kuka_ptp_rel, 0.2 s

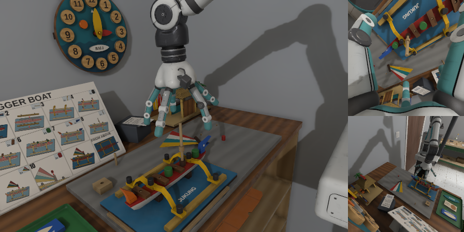R joints -21 11 110 -2 60 22, 497 161 215, -2 -4 -100, 100 -1 -2, 158, tips 0 -87 147, 113 -36 129, 52 71 147, -52 72 147, -113 -37 129. Torso joints 661. Base. Camera 119 589 432, 64 -69 -35, -75 -66 -6

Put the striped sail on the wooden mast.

PTP_REL {A1 2.94, A2 0.68, A3 -0.28, A4 0.89, A5 -0.48, A6 2.24}
GRIP(143.7)
SET_thumb({thumb_x 0.0, thumb_y 6.3, thumb_z 0.1})
SET_middle({middle_x -4.1, middle_y -5.3, middle_z 0.1})
SET_ring({ring_x 3.9, ring_y -5.6, ring_z 0.1})
